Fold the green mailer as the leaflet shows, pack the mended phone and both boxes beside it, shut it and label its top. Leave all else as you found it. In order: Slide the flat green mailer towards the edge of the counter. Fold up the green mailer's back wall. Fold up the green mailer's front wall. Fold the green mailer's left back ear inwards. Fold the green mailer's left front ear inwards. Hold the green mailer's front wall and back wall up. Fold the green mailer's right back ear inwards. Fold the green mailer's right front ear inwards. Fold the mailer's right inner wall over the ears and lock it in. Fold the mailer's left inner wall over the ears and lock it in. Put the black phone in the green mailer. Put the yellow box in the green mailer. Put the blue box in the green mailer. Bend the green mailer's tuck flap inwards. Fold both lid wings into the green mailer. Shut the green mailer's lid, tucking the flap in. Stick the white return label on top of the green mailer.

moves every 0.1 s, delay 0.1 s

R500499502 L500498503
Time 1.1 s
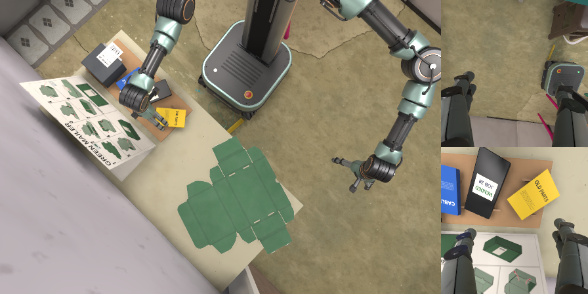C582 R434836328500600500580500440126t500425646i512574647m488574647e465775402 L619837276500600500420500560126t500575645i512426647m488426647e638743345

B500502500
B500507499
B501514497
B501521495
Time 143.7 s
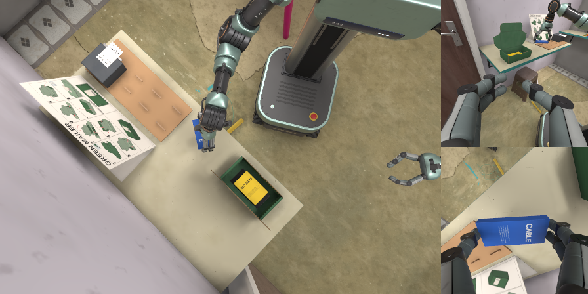C582 R488842310483598495526499403107t500436646i512560646m488560647e512803390 L647816276407534486485500599026t500522645i512479647m488479647e721789361

R541498465499482499500
R537498464500482500500
R535499462500482500500
R533499462500483500500
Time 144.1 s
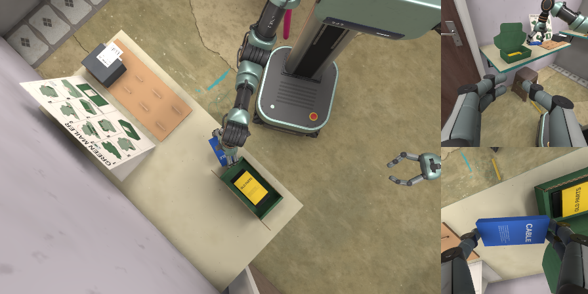C582 R506842292486599490553499415107t500436646i512560646m488560647e533805373 L647816276407534486485500599026t500522645i512479647m488479647e721789361

R532499461499484500500
R532499460499486500500
R531501461499491500500
R532502459499495501500
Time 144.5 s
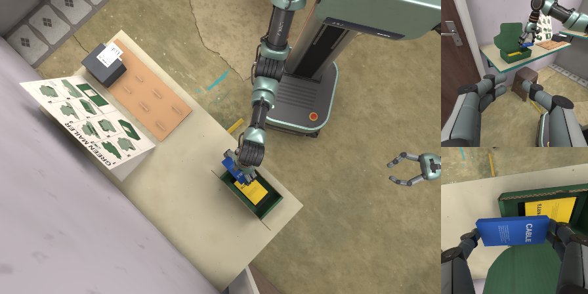C582 R519842278488599488568499427107t500436646i512560646m488560647e542802363 L647816276407534486485500599026t500522645i512479647m488479647e721789361

R529503463
R524503469498499501500
R514502483
R505500495499499500500
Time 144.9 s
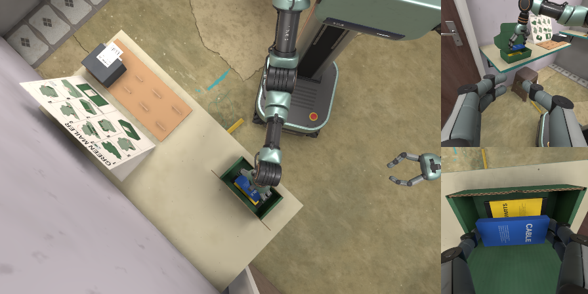C582 R530844262487598486570499429107t500436646i512560646m488560647e549793350 L647816276407534486485500599026t500522645i512479647m488479647e721789361

hold
R498498502
hold
hold
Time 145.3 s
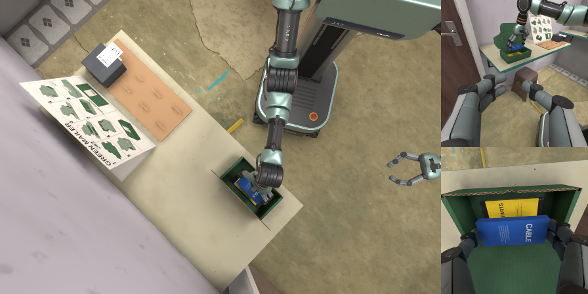C582 R531844262487598485571499429107t500436646i512560646m488560647e550792349 L647816276407534486486500599026t500522645i512479647m488479647e721789361

R499500501
R498500502
R498499502
hold
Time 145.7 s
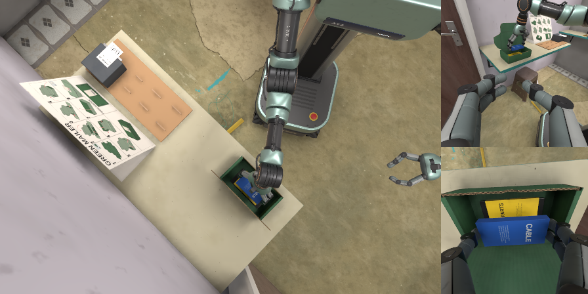C582 R530844262487598485571499429107t500436646i512560646m488560647e549792350 L647816276407534486486500599026t500522645i512479647m488479647e721789361

hold
hold
R501505502
R502511504
R501519504
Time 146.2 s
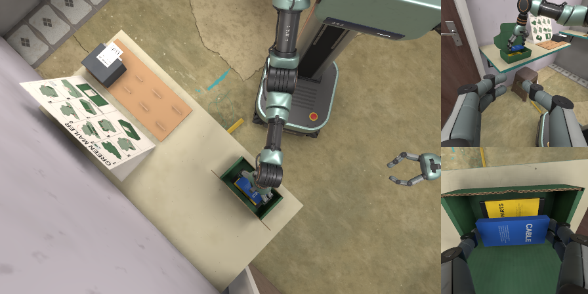C582 R531846262487598485571499429107t500436646i512560646m488560647e550792350 L647816276407534486486500599026t500522645i512479647m488479647e721789361

R500523502
R499520502
R499511502
R500506501
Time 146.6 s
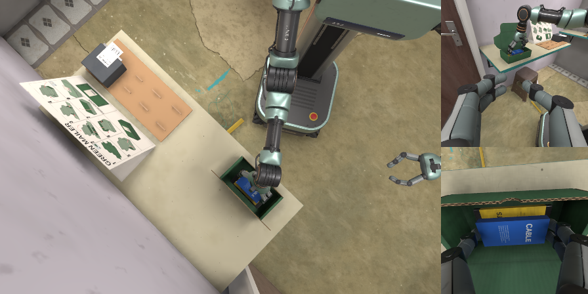C582 R531854263487598486571499429107t500436646i512560646m488560647e549792350 L647816276407534486485500599026t500522645i512479647m488479647e721789361

R500505502
hold
hold
R499499501
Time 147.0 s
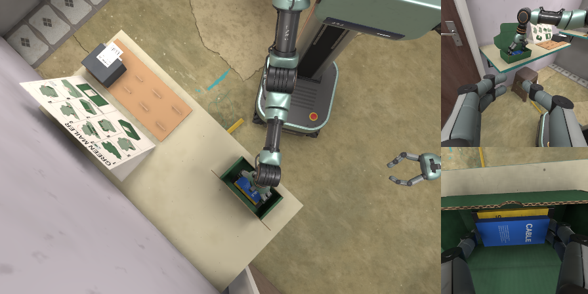C582 R531856263487598485571499429107t500436646i512560646m488560647e549793350 L647816276407534486486500599026t500522645i512479647m488479647e721789361

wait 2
Rt500507502i500494501m500495501
Rt500502500i500498500m500498500
Rt500499500i500501500m500501500
Rt500498500i500502500m500502500
Rt500497500i500503500m500504500
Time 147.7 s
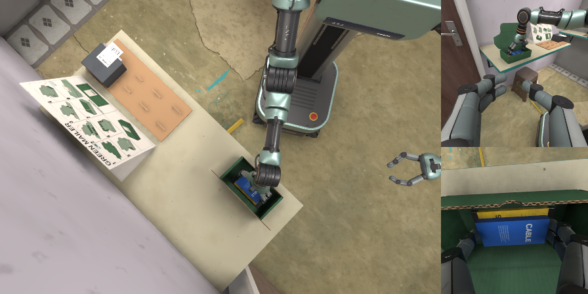C582 R531856263487598485571499429110t500434645i512561646m488561647e549792350 L647816276407534486486500599026t500522645i512479647m488479647e721789361

Rt500496500i500504500m500504500
Rt500495500i500508500m500506500
Rt500497500m500505500
Rt500499500
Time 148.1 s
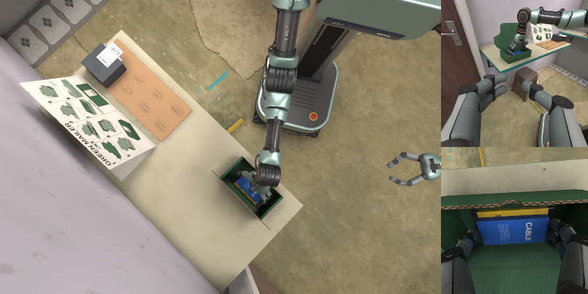C582 R531856263487598485571499429123t500428645i512569646m488568647e549792350 L647816276407534486486500599026t500522645i512479647m488479647e721789361

hold
Rt500501500m500501500
R500498501
R500497501
R499492501
R499487502
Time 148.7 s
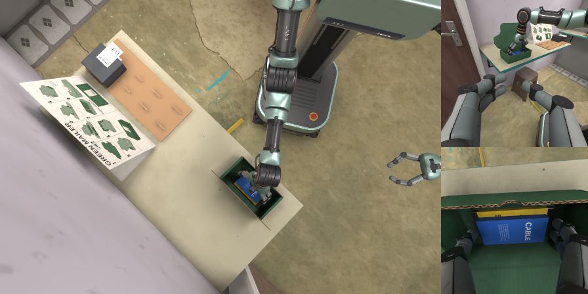C582 R531855263487598485571499429124t500429645i512570646m488570647e549792350 L647816276407534486486500599026t500522645i512479647m488479647e721789361

R500483502
R500481502
R499482501
R499485501
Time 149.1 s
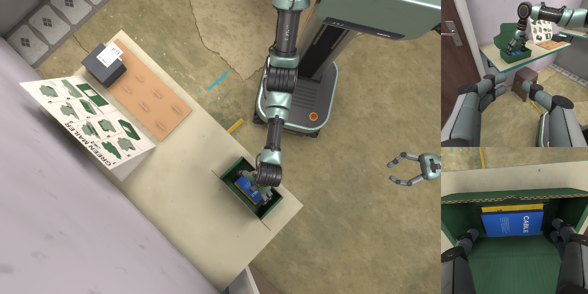C582 R531849263487598485571499429124t500429645i512570646m488570647e550793351 L647816276407534486486500599026t500522645i512479647m488479647e721789361

R499491501
hold
hold
R499499502
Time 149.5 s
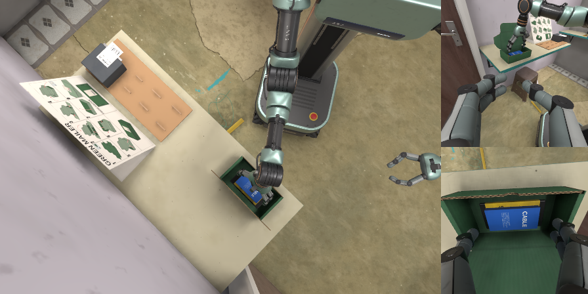C582 R531845263487598485571499429124t500429645i512570646m488570647e550792350 L647816276407534486486500599026t500522645i512479647m488479647e721789361

hold
R499499503500502499500t500505500i500495500m500496500
R497498510500508495500t500512500i500487500m500488500
R493496519500516490500t500512500i500487500
R490495529499524485500t500509500i500488500m500489500
R487494535499530482500t500505500i500488500m500489500
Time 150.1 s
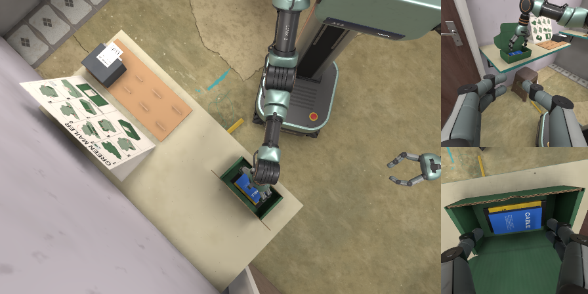C582 R530844268494599487558492419101t500441645i512558646m488559647e546797355 L647816276407534487486500599026t500522645i512479647m488479647e721789361

R487495539499533480500t500504500i500487500m500489500
R487494540499536478500t500505500i500488500m500489500
R487495540499535478500t500507500i500488500m500489500
R488495538500533479500t500508500i500488500m500489500
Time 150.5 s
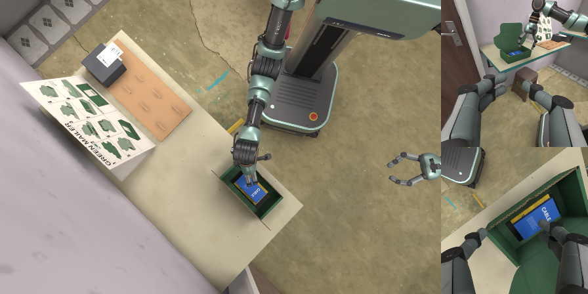C582 R525843281513598483516481403084t500446646i512545646m488548647e537803367 L647816276407534487486500599026t500522645i512479647m488479647e721789361

R490496533500528482500t500509500i500488500m500488500
R493496525500521486500t500509500i500488500m500488500
R496497514500511492500t500509500i500488500m500488500
R499499505500504497500t500510500i500489500m500488500
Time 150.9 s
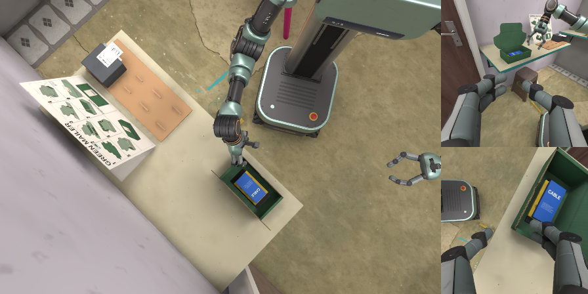C582 R522841294529592474473482405060t500456646i512532647m488535647e523806384 L647816276407534486486500599026t500522645i512479647m488479647e721789361

Rt500512500i500495500m500494500
Rt500512500i500496500m500494500
R500499501t500512500m500496500
Rt500502499i500497499m500496499
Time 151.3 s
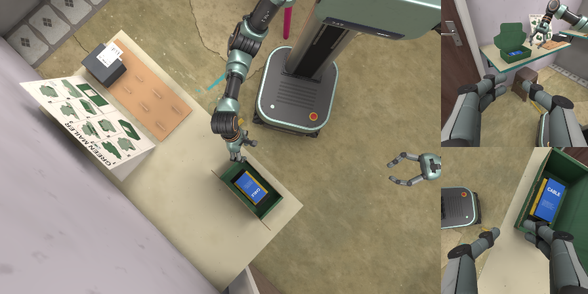C582 R521841295530592473469483407035t500470646i512522647m488524647e521806386 L647816276407534486485500599026t500522645i512479647m488479647e721789361

Rt500504499i500495499m500494499
Rt500501500i500499500m500499500 B501501497
Rt500506499i500499500m500497499 B505505487
Rt500502501i500502501m500502501 B510510473
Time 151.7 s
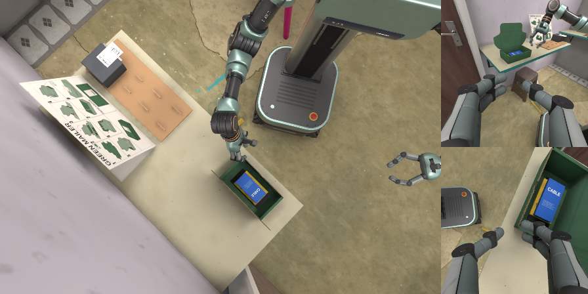C582 R521841296530591473468483407027t500475645i512519646m488519646e522806387 L646816276407534487486500599026t500522645i512479647m488479647e721789359

Rt500501500i500501500m500500499 B515516458
Rt500501501i500502501m500502501 B519520445
Rt500501500i500501500m500501500 B523524435
B527526428
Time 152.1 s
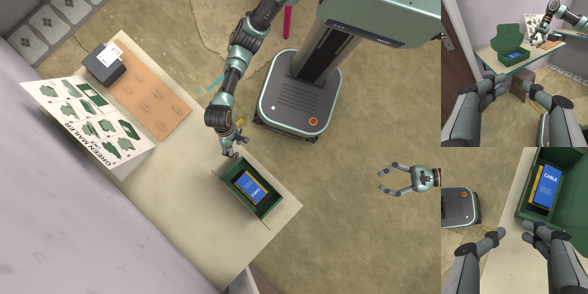C582 R513841299527591470459483411026t500477645i512520646m488520646e524806389 L636816266406534497497500600026t500522645i512479647m488479647e719789342

B528528424
B528527425
B527526427
B526524430
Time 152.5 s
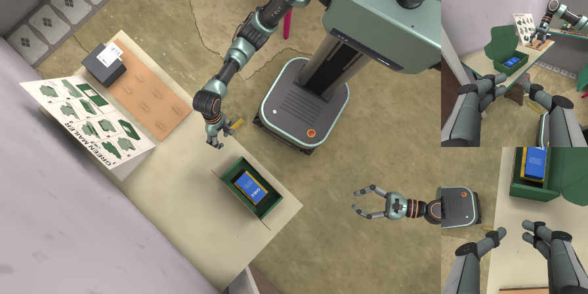C582 R499841310519592465438483423026t500478645i512521646m488521646e531806396 L610816248408534520521500598026t500522645i512479647m488479647e707789298

B521521440
B518518450
B513514462
B508508476
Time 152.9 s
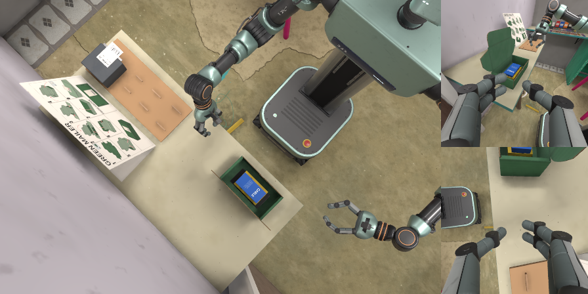C582 R490841318513592462427483434026t500478645i512521646m488521646e535806398 L590816240412534534536500593026t500522645i512479647m488479647e697789279

hold
hold
R500499503
hold
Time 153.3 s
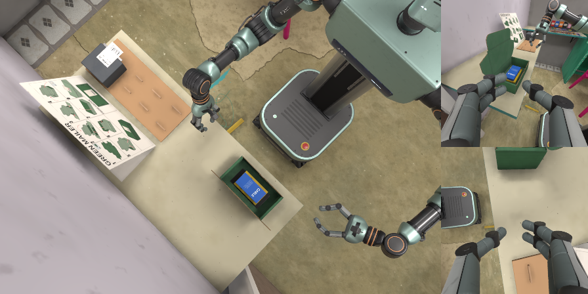C582 R488841322512592461424483437026t500478645i512521646m488521646e536806399 L585816239414534537540500592026t500522645i512479647m488479647e693789273

hold
R502500497500500499500 L497499499500501500500
R510499486498501495500 L484497496499504499500
R520498473496501491500 L467494493499508497500
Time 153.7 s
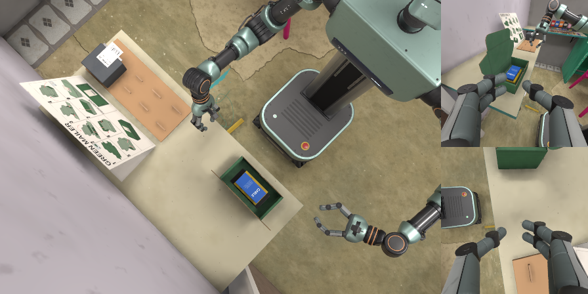C582 R489841322512591461424483437026t500478645i512521646m488521646e536806399 L585816240414534538540500592026t500522645i512479647m488479647e692790273

R528497461494502488500 L452491489498511496500
R532498455494502486500 L445490487498513495500
R534497453493502485500 L442489487498514495500
R533497456493502485500 L444489489498513495500
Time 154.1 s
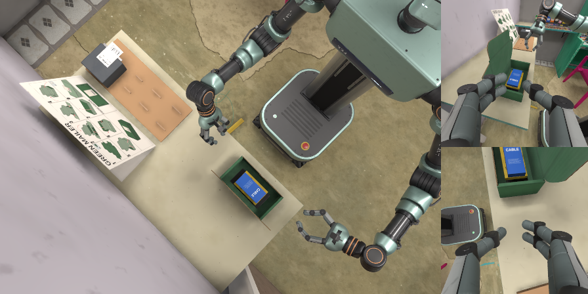C582 R500840306526585455421492440026t500478645i512521646m488521646e541807387 L567814235422539549553499585026t500522645i512479647m488479647e662798268

R532496459493502486500 L446489492497512496500
R527497466495502488500 L454490495497510496500
R522497472496501490500 L460492498498508496500
R515500482497501494500 L468496504499506498500
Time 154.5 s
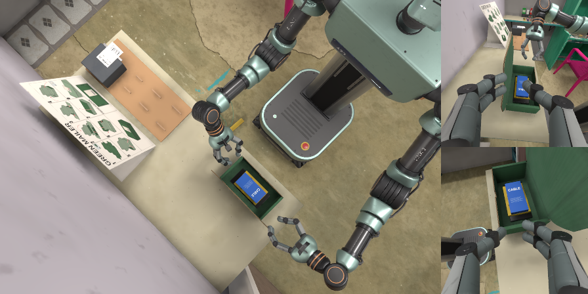C582 R513839288540575447419503442026t500478645i512521646m488521646e546806375 L545810231435545561567497574026t500522645i512479647m488479647e630787261

R506504493 L478502511499502499500
R502508500 L485508515
R501508502 L489510516
R501508502 L490509514
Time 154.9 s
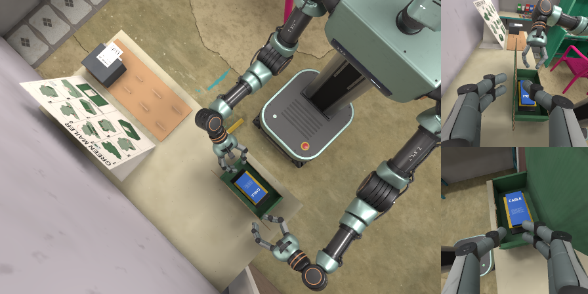C582 R517841283544571445418506443026t500478645i512521646m488521646e547805372 L534811234439547564571496570026t500522645i512479647m488479647e618780260

R500508501 L492508512
R500505501 L495505508
hold
L501499501
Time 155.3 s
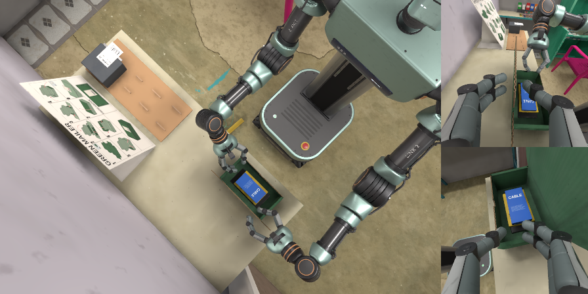C582 R517844283544571445418506443026t500478645i512521646m488521646e547805373 L530815239439547564571497570026t500522645i512479647m488479647e617782263

R501499501
Lt500499500i500502500m500502500
R500500501 Lt500496500i500505500m500505500
R500501501 Li500505500
R500503501 Lt500496500i500506500m500505500
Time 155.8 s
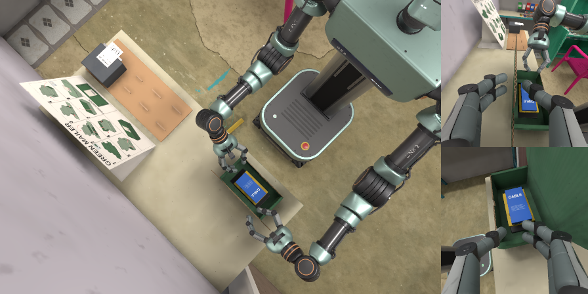C582 R517844283544571445418506443026t500478645i512521646m488521646e547806373 L530815238439547564571497571023t500521645i512481647m488481647e616782263

R501504501 Lt500496500i500506500m500505500
R501505501 Lt500496500i500506500m500505500
R501506502500500499500 Lt500496500i500506500m500505500
R501507502m500502501 Lt500496501i500506500m500505500
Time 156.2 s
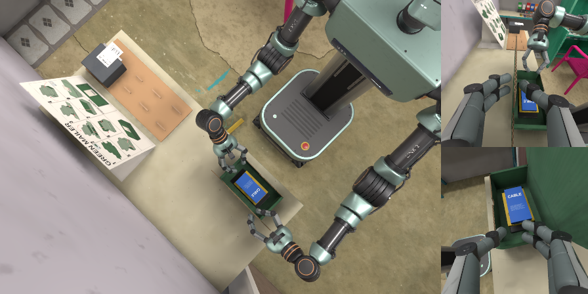C582 R517845283544571445418505443025t500478645i512521646m488520646e547805373 L530815238439547564571497571011t500515645i512488647m488487647e616782263

R501508502 Lt500496501i500506500m500505500
R501509503m500503502 L502500503494500506500t500495500i500505500m500505500
Rm500504502 L505501506486500514500t500494500m500505500
Rm500506503 L508502509480500521500t500494497i500505497m500503498
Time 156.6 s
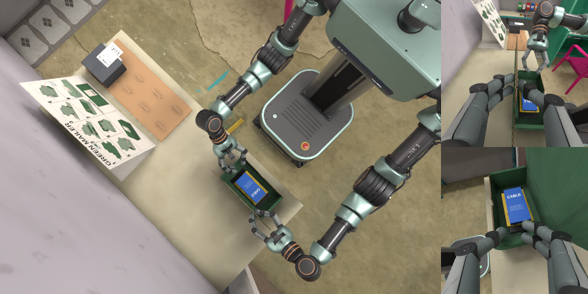C582 R516846283544570444418504442024t500478645i512521646m488517645e547805373 L531815239436547561571505570001t500511646i512493648m488493647e621787266

Rm500507503 L509502511477500524500t500487494i500512494m500508496
L508503510476500525500t500481489i500520490m500513493
Rm500507503 L507505508478500523500t500481489i500521489
L506506507479500522500t500480489i500523489
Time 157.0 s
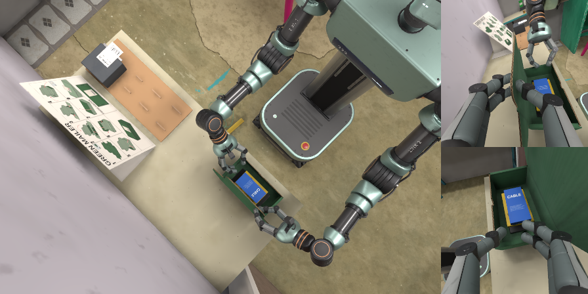C582 R517846283543570444418504442025t500478645i512521646m488519645e547805373 L534815242423542548564544563000t500509645i512492648m488496645e631798274

Rm500508504 L506507506479500521500
L505509506480500520500t500481490i500525488
Rm500508504 L504510505480500520500i500526487m500510495
Rm500509503 L503511504480500519500
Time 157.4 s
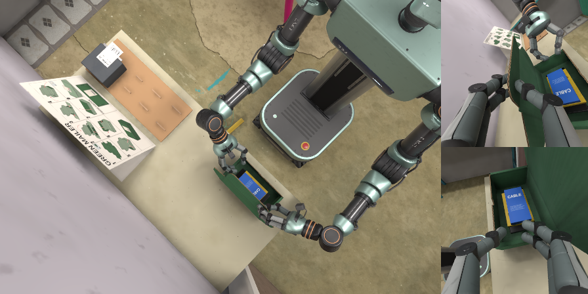C582 R517846283543570444418504442025t500478645i512521646m488519646e547805373 L536816245412529537545577546000t500508645i512490648m488496645e641805281

Rm500509503 L502512503479500519500
L502513503479500520500
L502514503480499520500
Rm500510503 L501514502480499520500
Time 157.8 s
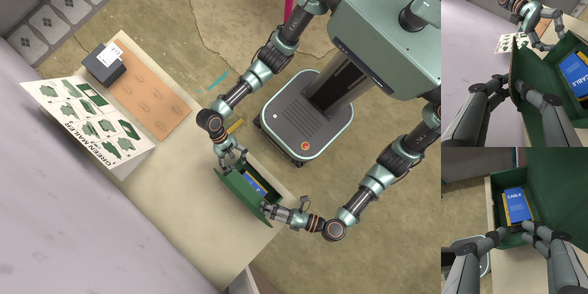C582 R517845283543570444418504442025t500478645i512521646m488519646e546805372 L538819246406513532520596521000t500508645i512490648m488495645e646808286

L501514501479499520500
L500514500477500522500
Rm500511503 L499514499475500524500
L498514499475499524500
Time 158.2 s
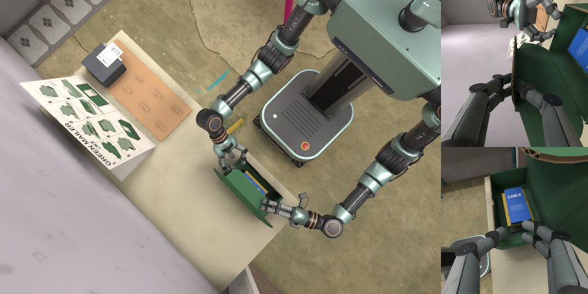C582 R517845283543570444418504442025t500478645i512521646m488519646e546805372 L539823247405493530490599491000t500507645i512492648m488494646e644808288

L497513499477499522500
Rm500512503 L498509499485499514500
L499505499493500506500t500483491i500523488m500514494
Rm500513504 L499503500498500501500
